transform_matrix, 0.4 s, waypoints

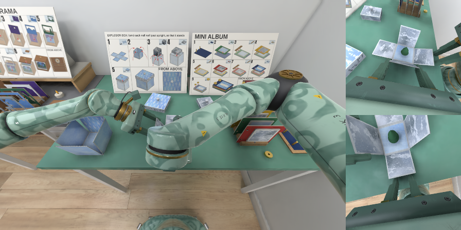R 346 6 864, 26 -2 -96, -5 -100 0, 27. L 461 67 883, -1 -77 -64, -100 2 0, 66. Base. Head 0 49. Camera 192 0 1262, 66 0 -75, 0 -100 0
right matrix: 0.964 -0.050 0.262 0.346 -0.048 -0.999 -0.015 0.006 0.263 0.002 -0.965 0.864; gripper: 0.027
left matrix: -0.009 -1.000 -0.013 0.461 -0.640 0.016 -0.768 0.067 0.768 0.001 -0.640 0.883; gripper: 0.066
base: 0.000 0.000 0.000
head: -0.002 0.849

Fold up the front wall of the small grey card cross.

right matrix: 0.964 -0.051 0.261 0.370 -0.050 -0.999 -0.008 0.004 0.261 -0.006 -0.965 0.881; gripper: 0.024
left gripper: 0.055
head: -0.005 0.849
